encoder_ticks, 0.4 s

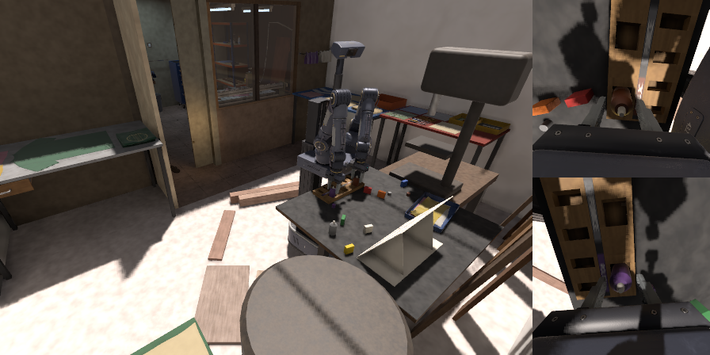R joints -11 23 -48 139 -1 13 -116, 254 -328 871, 0 -1 -100, 99 -11 1, 52. L joints -64 56 -13 109 -1 32 -41, 279 -108 871, 0 0 -100, -99 11 0, 53. Torso joints 546. Base. Camera 988 -1538 1759, -64 58 -51, 67 74 0
1919,2306,1500,3634,2039,2198,732,52,1321,2688,1898,3292,2035,2408,1586,53,546,0,0,2048

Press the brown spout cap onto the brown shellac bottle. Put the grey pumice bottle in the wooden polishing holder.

1617,2189,1237,3604,1922,2371,846,52,1310,2600,1877,3280,2034,2508,1567,53,545,0,0,2048
